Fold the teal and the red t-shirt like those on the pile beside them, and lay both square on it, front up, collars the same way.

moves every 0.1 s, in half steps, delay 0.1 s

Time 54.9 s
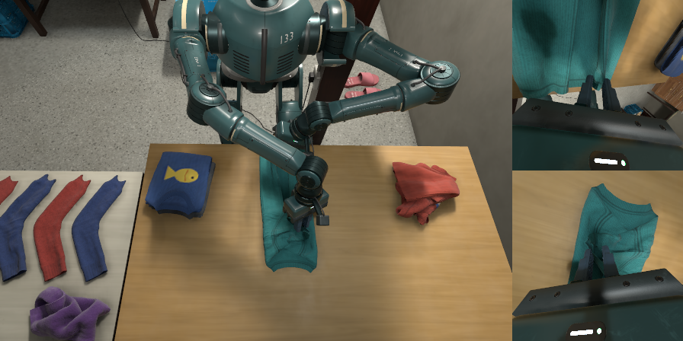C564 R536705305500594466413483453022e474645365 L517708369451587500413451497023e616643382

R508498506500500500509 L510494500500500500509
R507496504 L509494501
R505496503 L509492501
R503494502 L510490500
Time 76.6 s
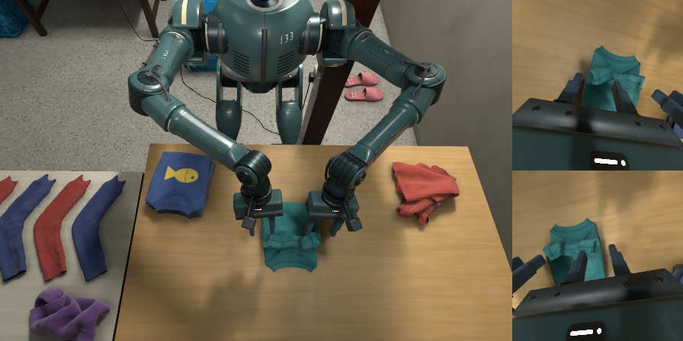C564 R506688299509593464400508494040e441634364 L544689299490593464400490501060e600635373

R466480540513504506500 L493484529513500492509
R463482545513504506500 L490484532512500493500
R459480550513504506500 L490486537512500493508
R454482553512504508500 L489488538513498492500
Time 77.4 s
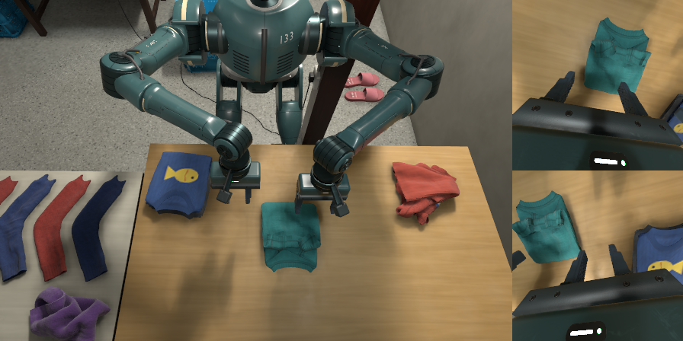C564 R491681316500598478400500500040e428627369 L541683311500598479400500500080e597630373

hold
R500500500
hold
R489498505503506499500 L497504498500500500504
R470498516504514498500 L487508494504500501500
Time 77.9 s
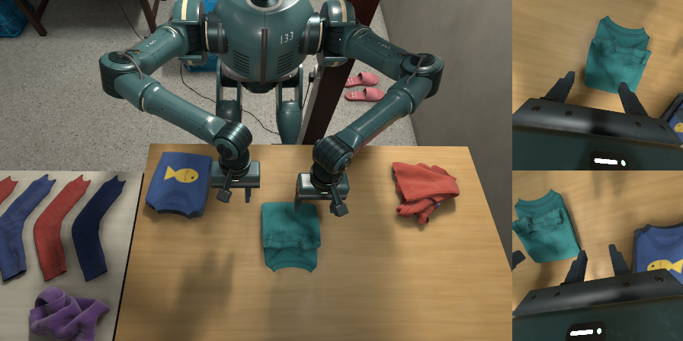C564 R491681316500598478400500500040e428627369 L541684311500598480400500500080e596629373

R454498525505520496500 L480512491507500500506
R445498528508524496500 L475516490508498498500
R443496531508528496500 L475520490510498500506
R443496534508530496500e451492530 L473522489512500501500
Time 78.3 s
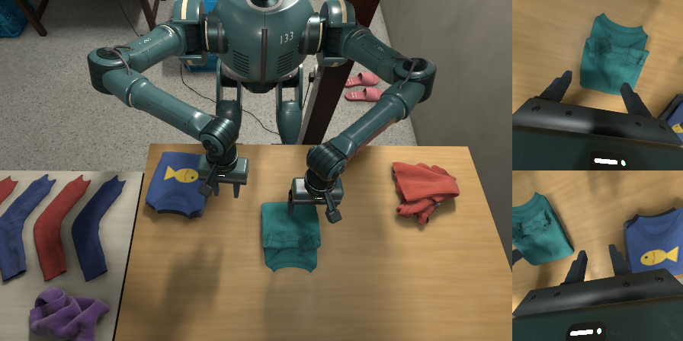C564 R482681321500598482401502514040e420627373 L537686310500599484400500500089e591631370

R446496533509532497500 L475524490512500501507
R450498531511534495500 L477528492512498501500
R453500531511534495500 L481530492512498501507
R457500529509536497500 L485530494512500501500
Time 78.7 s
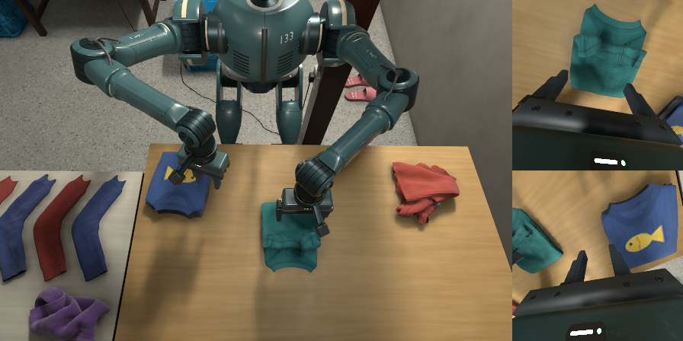C564 R469680329500599489408504540040e408627380 L531692307500600494400500498106e581636366

R463498526508536498500 L488530497510500500500
R469500525508534498500 L491530496
R474500521507530500500 L492532497
R478500519507528500500 L495530497
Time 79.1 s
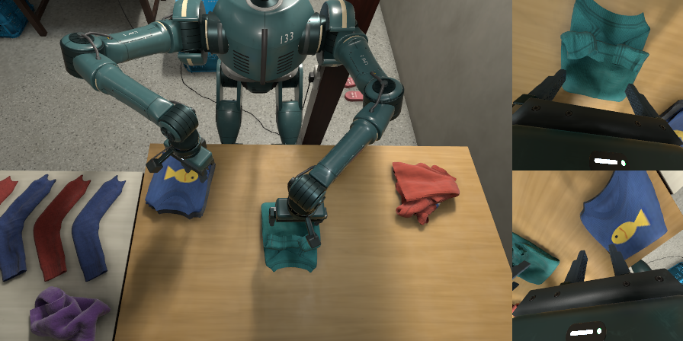C564 R463680334500600495420503560040e404627383 L529698306500600500400500499109e577640364

R484500516507526500500 L497530498
R487500513506524499500 L497526498
R492500509504518498500 L498520499
R498500503503508499500
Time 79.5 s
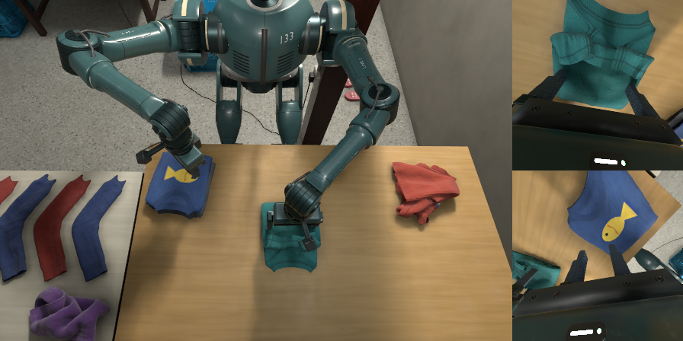C564 R459680337500600499433500575040e401627386 L528704306500600500400500498109e576643363

R500500500
hold
hold
L500504500
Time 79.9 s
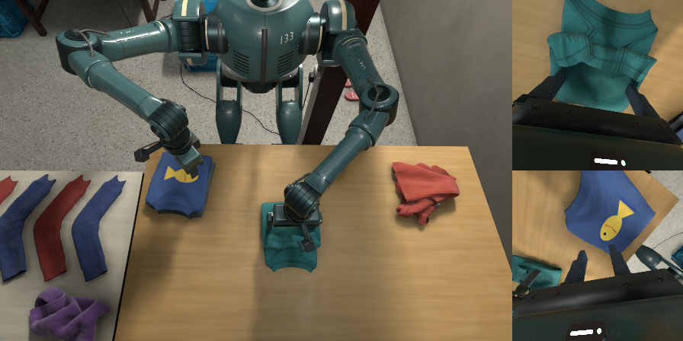C564 R458680338500600501436500577040e401628386 L528705306500600500400500498109e576643363

R500500500 L500514500
L500522500
L499520502502500501500
L499514502
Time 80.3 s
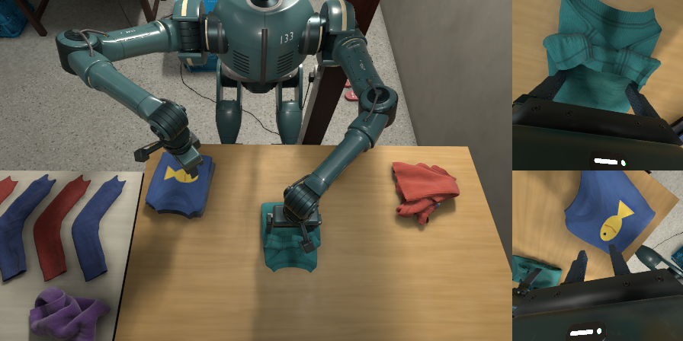C564 R458680338500600501436500577040e401628386 L528709306500600500400500498109e576645363

L500508500
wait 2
L500502500
L500504500
hold
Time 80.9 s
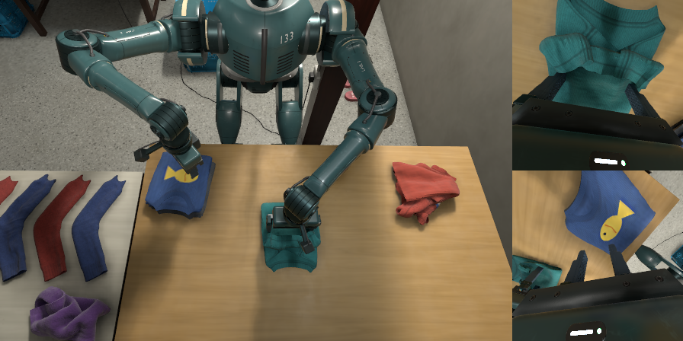C564 R458680338500600501436500577040e401628386 L528710306499600500400499498109e576646363

hold
hold
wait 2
L500502507500496500500
L498502513500490500500
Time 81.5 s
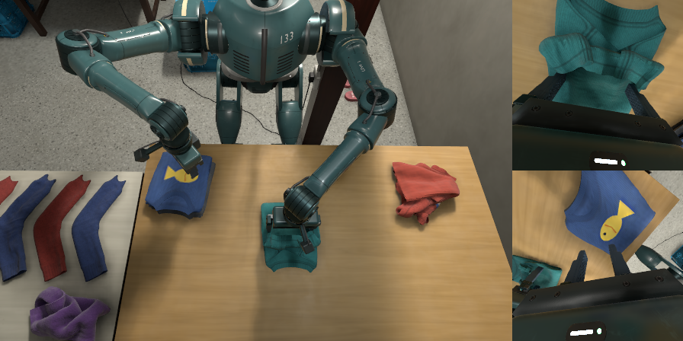C564 R458680338500600501436500577040e401628386 L528710306499600500400499498109e576646363

L498502518500488500500
L497502519501488498500
L495504521501486498500
L495504521500486500500
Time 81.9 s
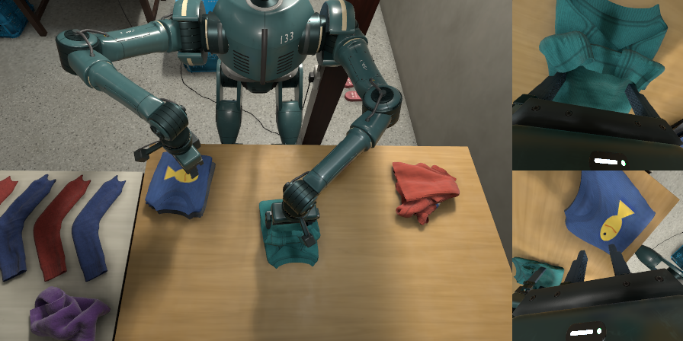C564 R458680338500600501436500577040e401628386 L527710310500600500401500489109e579645363

L497502522500484500500
L496502524500484500500
L495504525501484498500
L495504525501482498500
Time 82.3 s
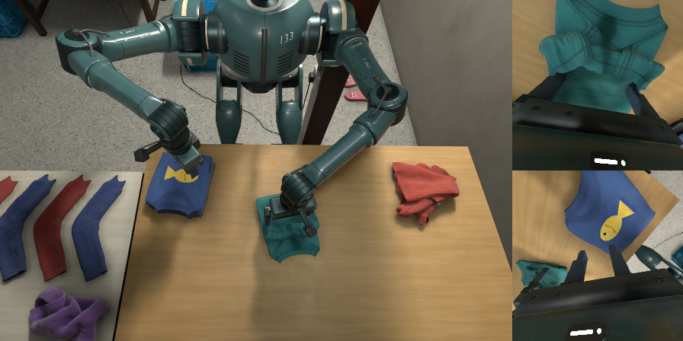C564 R458680338500600501436500577040e401628386 L526710315500600500403499477109e581643364

L496502527500480500500
L495502528500480500500
L495504528501480498500
L494504527501480498500
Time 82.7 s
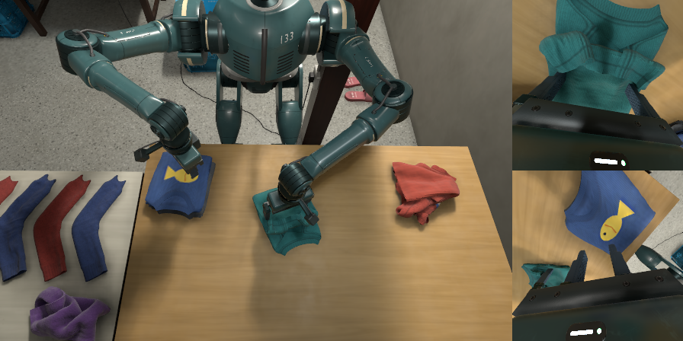C564 R458680338500600501436500577040e401628386 L525710320500600499407500463109e584642365

L493502529502476501500
L494502530502472501500
L493504532501470498500
L491504530501468498500
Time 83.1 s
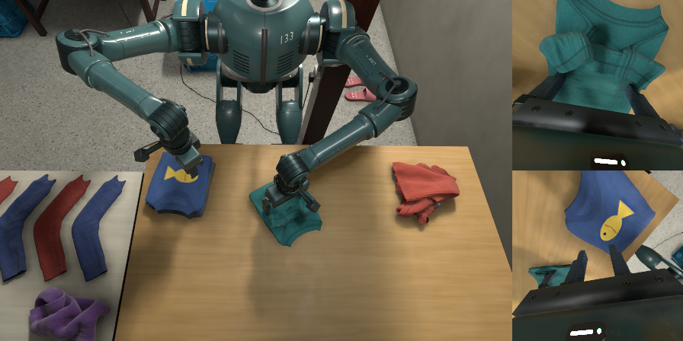C564 R458680338500600501436500577040e401628386 L524710326500600500415500447109e586640366

L491502530502468501500
L493502532502468501500
L493504532500470500500
L494504527501470498500
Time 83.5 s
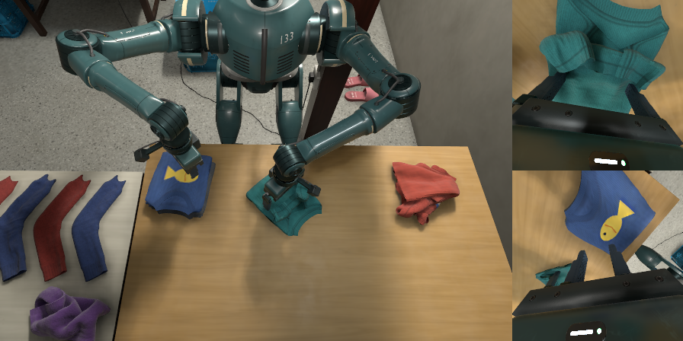C564 R458680338500600501436500577040e401628386 L522710333500600500430500428109e587638367

L494502523503470499500
L494502520502470501500
L496504517500470500500
L495504514500468500500
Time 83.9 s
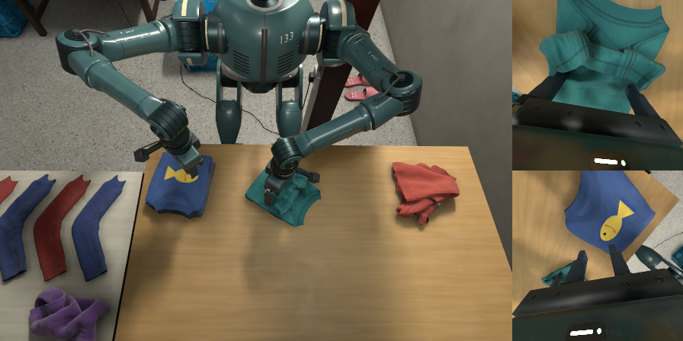C564 R458680338500600501436500577040e401628386 L521710337500600500448499415109e587637367

L497502512503468499500
L498502511503470499500
L498504511500472500500
L497504508500472500500
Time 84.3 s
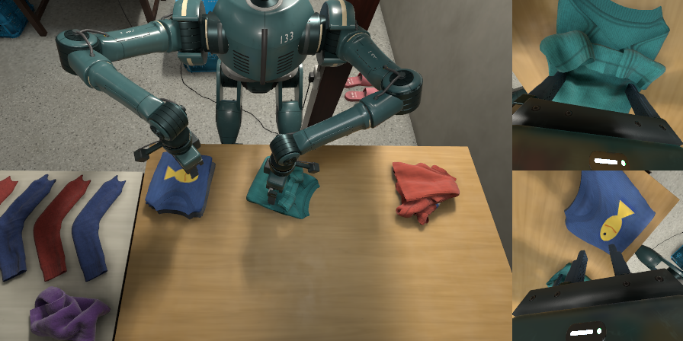C564 R458680338500600501436500577040e401628386 L520710340500600500468500405109e587636367

L498502506500472500500
L498504506501474498500
L499504504501476498500
L499502502502478501500
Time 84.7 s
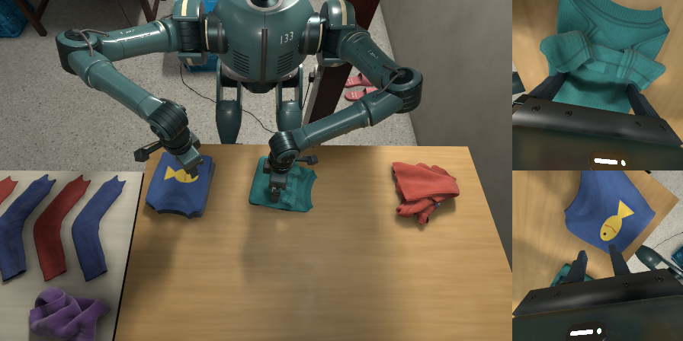C564 R458680338500600500436500577040e401628386 L520711341501600500489500401109e587634368

L499504502502480501500
L499504502500482500500
L500504500500488500500
hold
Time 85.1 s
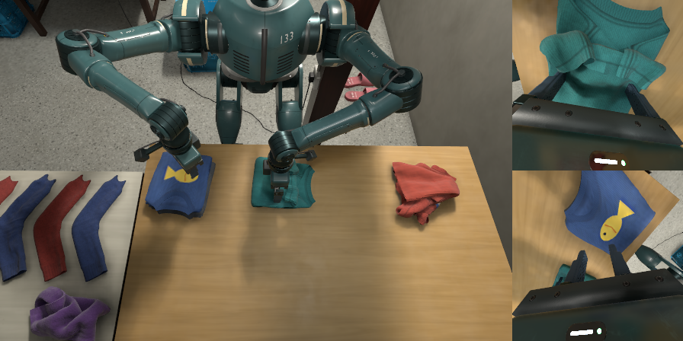C564 R458680338500600500436500577040e401628386 L519711342500600500501500400109e587634368

hold
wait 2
L500502500501496498500
L500504500501490498500
L500504500502484501500
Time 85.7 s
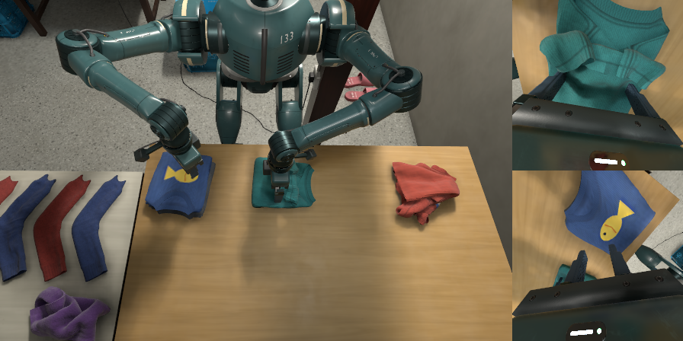C564 R458680338500600500436500577040e401628386 L519710342500600500503500400109e586634368

L500504500502480501500
L499504502500476500500
L499502502500476500500
L499502502500474500500
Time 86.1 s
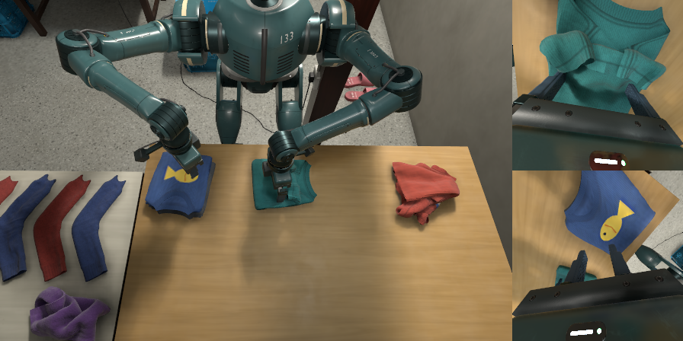C564 R458680338500600500436500577040e401628386 L519711342500600500520500402109e586633368

L500504500503472499500
L499504502503472499500
L499504502500470500500
L497504501500468500500
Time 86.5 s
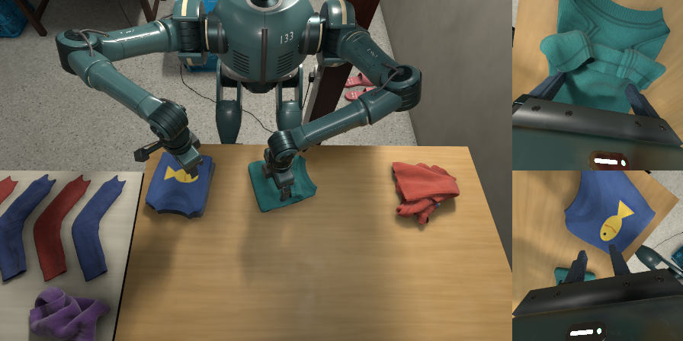C564 R458680338500600501436500577040e401628386 L519711342500600500537500407109e586633368

L497504501500468500500
L497502501502468501500
L499502502502466501500
L500504500500464500500
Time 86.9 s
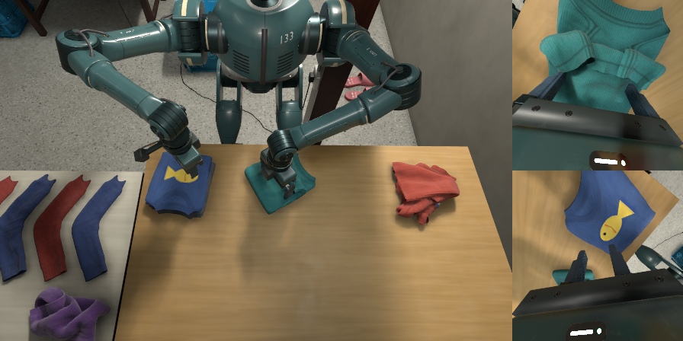C564 R458680338500600500436500577040e401628386 L519710343500600500558500418109e585632368

L497504501500466500500
L497504501502466501500
L497504501502464501500
L499502502500464500500
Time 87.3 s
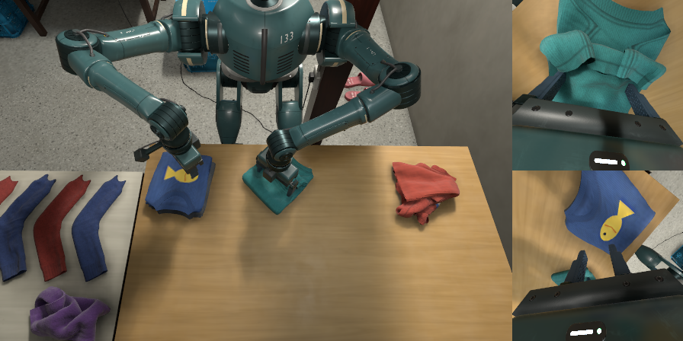C564 R458680338500600500436500577040e401628386 L518711343500600500576500435109e585631368

L499502502500466500500
L498504499502468501500
L498504499502468501500
L497502501500468500500
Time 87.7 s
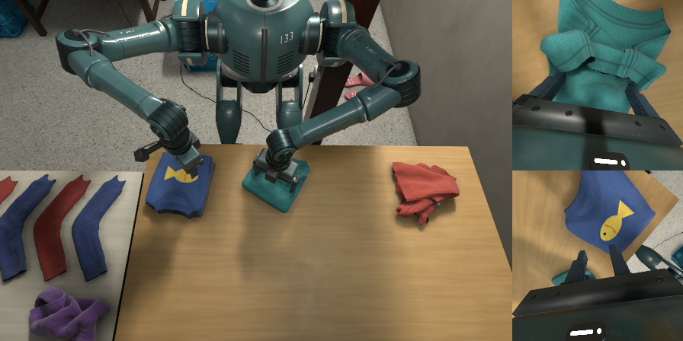C564 R458680338500600501436500577040e401628386 L518711343500600500591501458109e584630368

L497502501500470500500
L497504501500470500500
L498504499502472501500
L497504501502474501500
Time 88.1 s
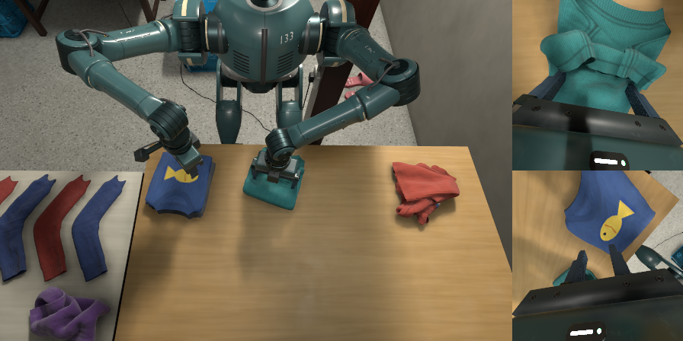C564 R458680338500600500436500577040e401628386 L517711343500600500598500479109e583629368

L497502501500476500500
L497502501500476500500
L498504499500478500500
L498504499499482502500
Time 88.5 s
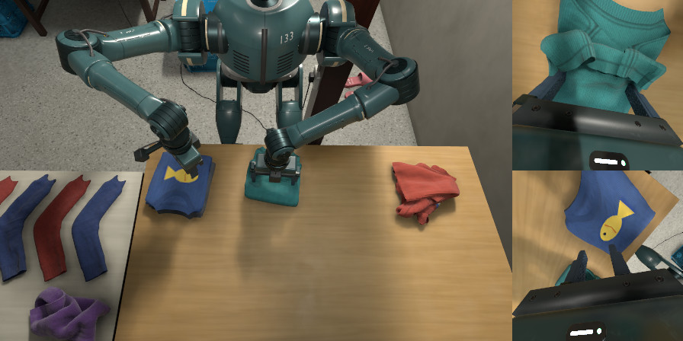C564 R458680338500600500436500577040e401628386 L517711343500600500600500494109e582628368

hold
hold
hold
R500502500500502500500e501494503 L501492498
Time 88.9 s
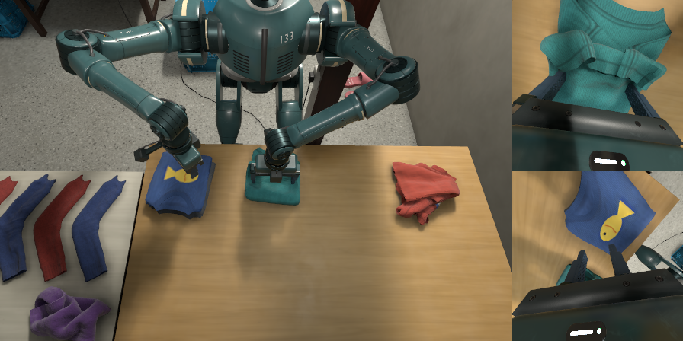C564 R458680338500600500436500577040e401628386 L517711343500600500600500499109e582628369

L501482498
R503502499500504500500 L500476500
R506502499500504500500 L498474499
R506502499500504500500 L498472499
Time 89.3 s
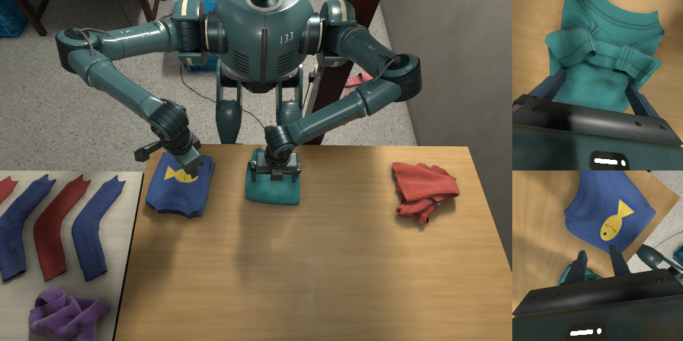C564 R459680338500600500438500578040e401627386 L517707343500600500600500499109e583626369

R504502501500506500500 L501472498
R506504502500506500500 L500474500
R509504501500506500500 L500474500
R510504500500506500500 L500476500500504500500
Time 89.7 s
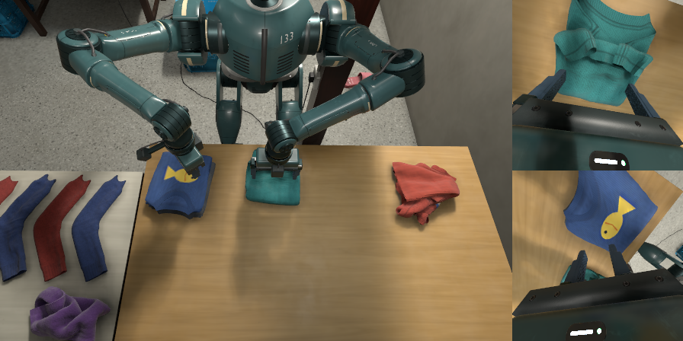C564 R460681338500600500442500581040e402627385 L517700343499600500600501500109e584623371

R510504500499508497500 L501480498499510502491
R513506499502510494500 L505482496496520502500
R517506497504512493500 L510480492493526503485
R522506496504514493500 L517480490492530502500
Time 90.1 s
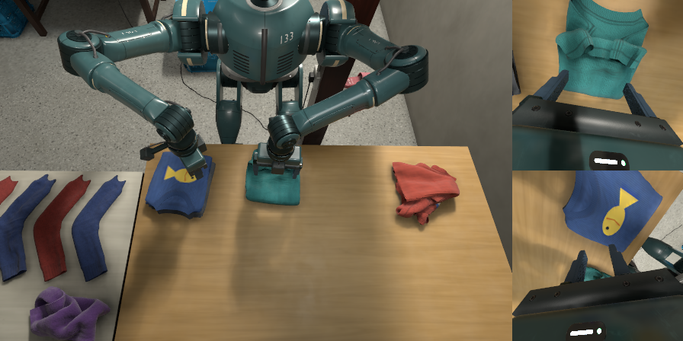C564 R462682338503600501446500584040e403627385 L518697343498600498599502489096e585623372

R525506495503514492500 L521482487492532502492
R528506495503514492500 L523482487493532503500
R530506491504514491500 L527482485492532504492
R531508490504516491500 L530484484492532504500
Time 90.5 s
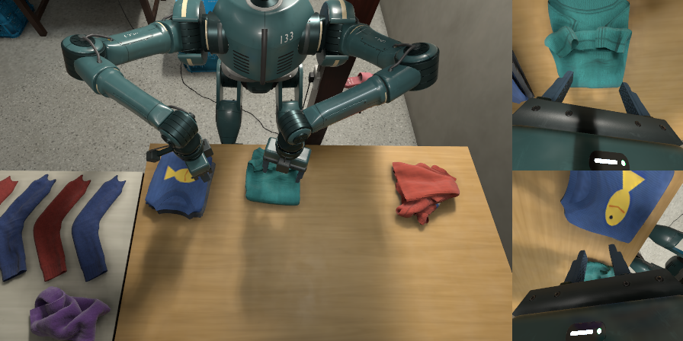C564 R469683336510599504457501590040e406628381 L523692339494600492593502463077e593623375

R533508491503516492500 L531488482491532503491
R533508491503514492500 L530490484492534502500
R533508491504514491500e514500490 L530490484493534503492
R532508492504514491500 L525492485492532504500
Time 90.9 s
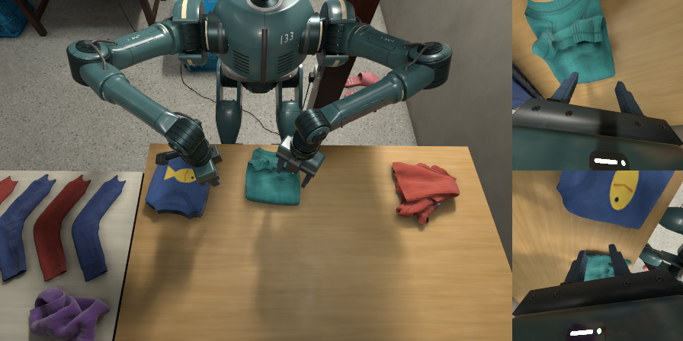C564 R475685334515599505466501594040e408629379 L529690336490599488582502444064e599624377

R529506493503514492500 L521496487492532504496
R528506495503514492500 L515498488494532506500e522510510
R527508496503512492500 L511500491496532507497
R527508496501512491500 L510500492496532507500
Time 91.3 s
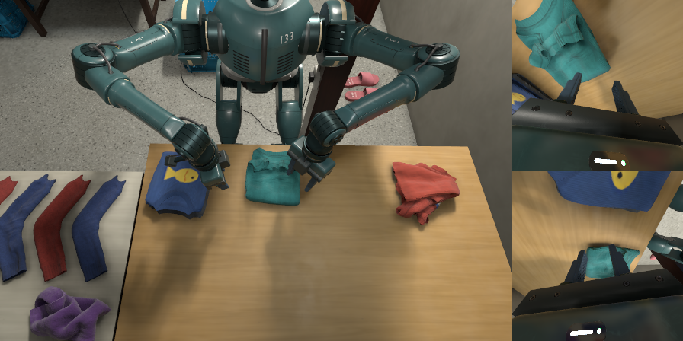C564 R482687333523597505477500597040e411630377 L533689333482597487564501423054e607628380

R525506495500510493500 L509500494497532508500
R525506495500510493500 L507500493498532506500
R525506495501510491500 L509502494498530506495
R522506496503510492500 L506502494497528508500
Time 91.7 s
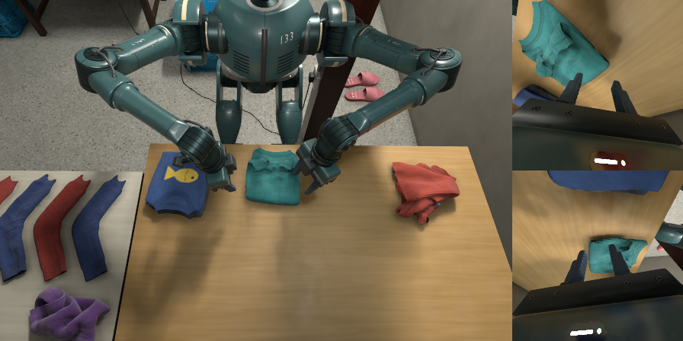C564 R487688332528596504484501599040e412631376 L535689332475596489547502412050e610631380

R522506496502510494500 L506502494497528508497
R521504497500508493500 L506502494497528505500
R521504497500508493500 L505504496497526505500
R518506498502508494500 L504504498498524506500
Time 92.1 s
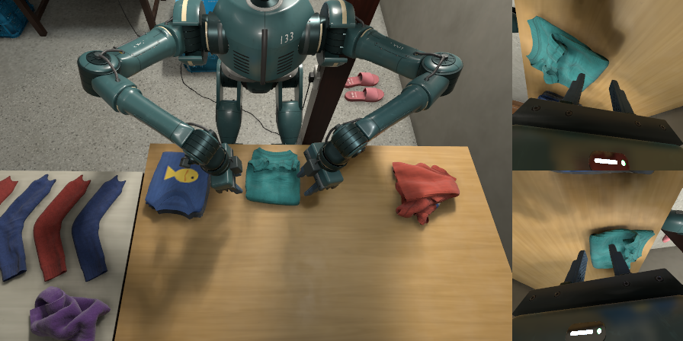C564 R491689331533594503491501600040e413632374 L536689331469595493527502404046e612635381

R518506498501508496500 L504504498498524506496
R517504497501508496500 L502504497498522506500
R516504498499508494500 L501506498497520505500
R514504497499506494500 L501506498498520503500
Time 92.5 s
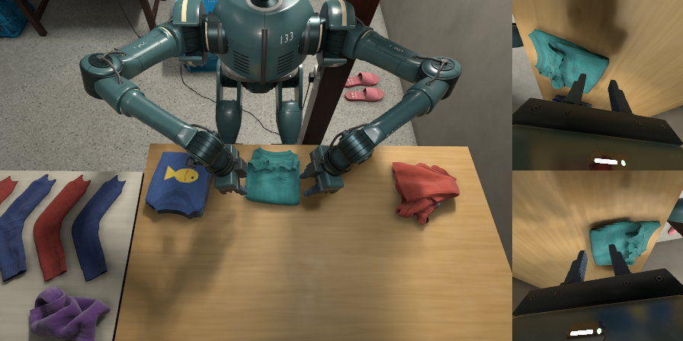C564 R495690331537593501497500600040e414633373 L537690330463593497510501401042e614639381

R513504499501506496500 L501504498499518504500
L500504500501510503500
L500502500
hold
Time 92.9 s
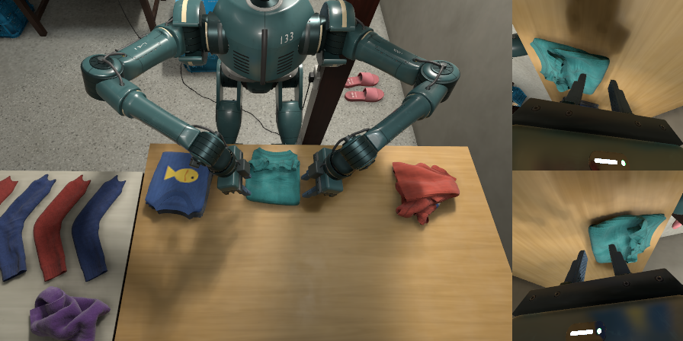C564 R498691330539592500500500600040e415634373 L537691330461592501500501400042e614641380

hold
R502506497504500501500 L494504494503502499500
R504510493509500501500 L489508488507506497500
R506516492511500502500 L486514485509508497500
R507520493511498502500 L485516487511508498500
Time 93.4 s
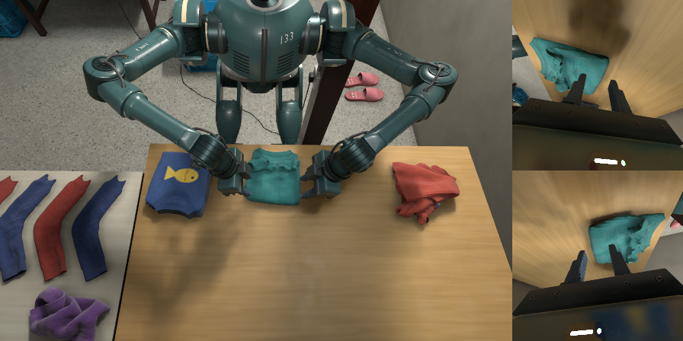C564 R498692330538592504500496600040e417635371 L535692329463593505497504400042e610642377

R506524494512500503500e525510485 L485520490511508498500
R508528496515500503500e526508486 L486526493512510496500
R507528497515500503500e525516485 L488530497512510496500
R506530499512500503500 L489530498512510496500
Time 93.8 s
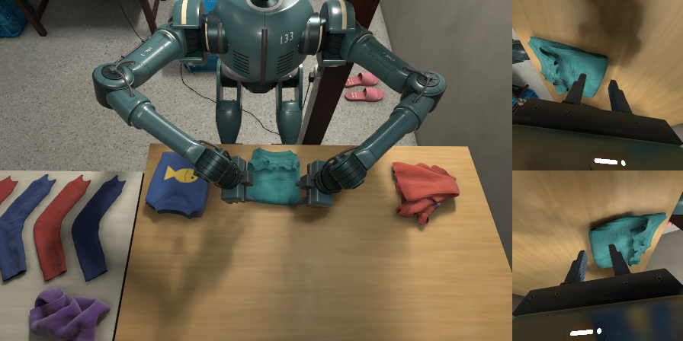C564 R500697328536592513500486599040e423638368 L532697327465593515490513401042e602644372

R506530502509500501500 L492530502509508497500
R505528503504500501500 L493530503507504497500
R504526505502500501500 L495530504503502499500
R504524505 L495528504
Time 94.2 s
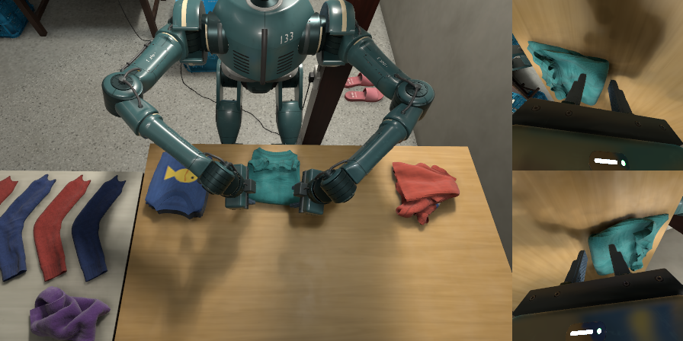C564 R501704329535592518500481598040e425642366 L530703327468592523486520403042e599648369

R502516504 L498518503
hold
hold
R500502500 L500502500
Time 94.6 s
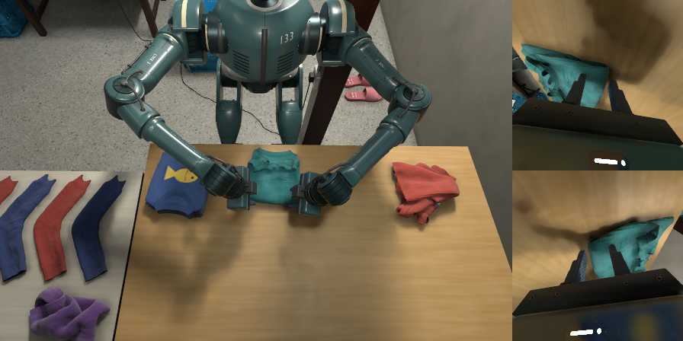C564 R501706329535592518500480598040e425643366 L530706327468592523486519403042e599649369

R500506500 L503508499
R500512500 L503512499
R500512500 L503512499e498498499
R500512500500498500500 L502512501
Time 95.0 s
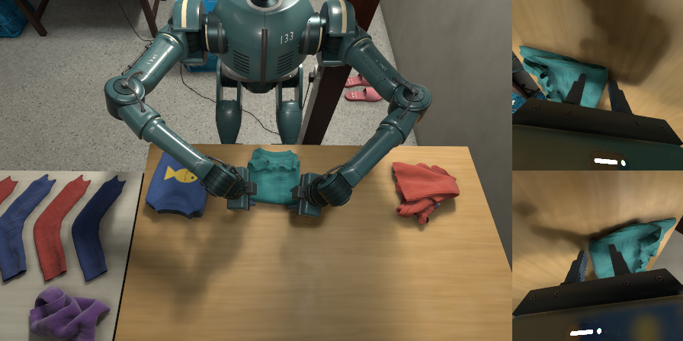C564 R501708329535592518500480598040e425644366 L530708327468592523486519403042e599649369

R500510500 L502508501
L502506501
hold
hold
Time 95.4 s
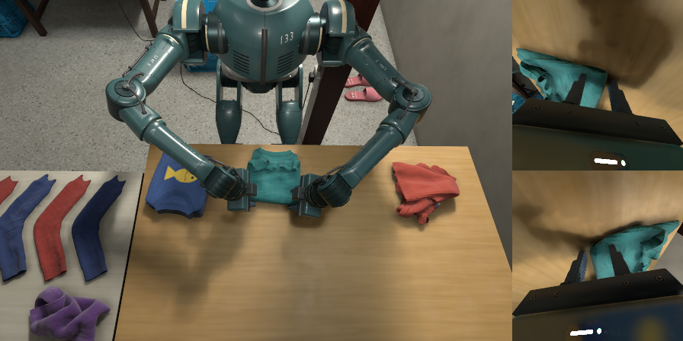C564 R501710329535592519499480598040e425644366 L531710327468592523486519403042e599650369

hold
R500502500
R500504500 L498504499
R502508501 L497508501
R502510501 L499510502
R502510501 L499510502
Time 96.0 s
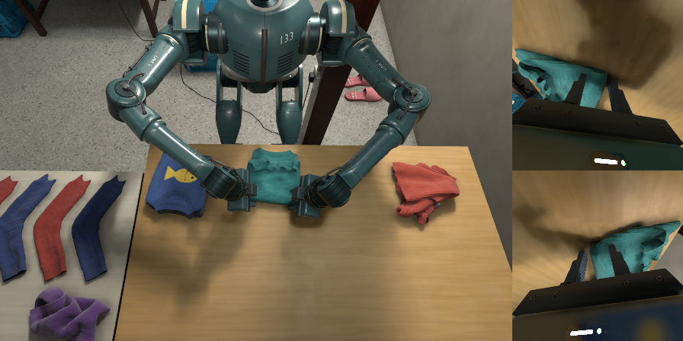C564 R501710329535592519499480598040e425645366 L530710327468592523486519403042e599650369

R502508501
R503508502500500500495 L499508502501500498495
R502508504 L498506503
R502506508503500499494 L498506506501500498491
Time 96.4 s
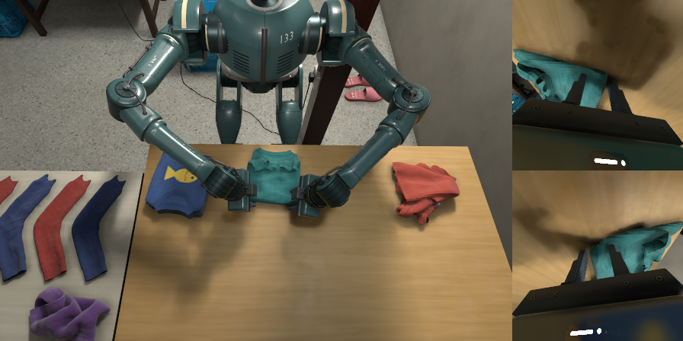C564 R501711329535592517500482598036e425645365 L530711327468592522486519403040e599650369

L500506507
R502504508502500501492 L501504506500500500490
R502504508 L501504506500500500490
R501504506500500500495 L499504504500500500495
